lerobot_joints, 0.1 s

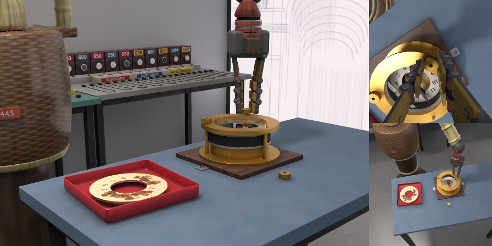R joints -56 38 32 72 0 38 71, 400 541 113, 0 0 -100, 26 97 0, 22. Torso joints 404. Camera 1341 -67 334, -88 41 -23, 43 90 -1
{"j1.pos": -55.8, "j2.pos": 38.3, "j3.pos": 32.4, "j4.pos": 71.5, "j5.pos": -0.4, "j6.pos": 37.5, "j7.pos": 71.2, "grip.pos": 17, "t1.pos": 404.1}

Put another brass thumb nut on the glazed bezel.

{"j1.pos": -55.8, "j2.pos": 38.4, "j3.pos": 32.6, "j4.pos": 71.4, "j5.pos": -0.1, "j6.pos": 36.9, "j7.pos": 101.9, "grip.pos": 9, "t1.pos": 404.0}
